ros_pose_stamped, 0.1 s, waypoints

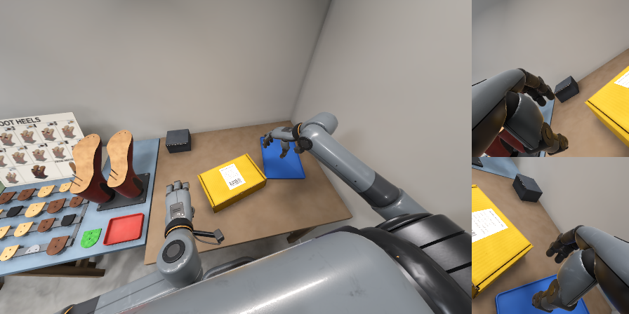R 489 -306 184, 5 3 -100, 89 45 6, 63, tips 17 7 124, 27 86 125, 6 86 125, -16 87 121. L 376 69 184, 50 3 -87, -87 -3 -50, 62, tips 16 -8 124, 27 -86 125, 6 -86 125, -16 -86 121. Base. Head -17 52. Camera 122 -22 683, 59 -18 -78, -30 -95 0
right_pose: {position: {x: 0.4888, y: -0.3061, z: 0.1838}, orientation: {x: 0.523, y: 0.852, z: 0.027, w: 0.015}}
right_gripper: {position: 0.0625}
right_thumb: {thumb_x: 0.0169, thumb_y: 0.0073, thumb_z: 0.1236}
right_index: {index_x: 0.0272, index_y: 0.0864, index_z: 0.1249}
right_middle: {middle_x: 0.0056, middle_y: 0.0863, middle_z: 0.1248}
right_ring: {ring_x: -0.0161, ring_y: 0.0866, ring_z: 0.1212}
left_pose: {position: {x: 0.3761, y: 0.0691, z: 0.1844}, orientation: {x: -0.697, y: 0.669, z: -0.176, w: 0.189}}
left_gripper: {position: 0.0619}
left_thumb: {thumb_x: 0.0164, thumb_y: -0.0076, thumb_z: 0.1236}
left_index: {index_x: 0.0271, index_y: -0.0859, index_z: 0.1250}
left_middle: {middle_x: 0.0056, middle_y: -0.0863, middle_z: 0.1250}
left_ring: {ring_x: -0.0161, ring_y: -0.0865, ring_z: 0.1209}
base: {forward: 0.0000, left: 0.0000, turn_left: 0.000}
head: {pan: -0.301, tilt: 0.902}

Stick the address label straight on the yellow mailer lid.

finished: true
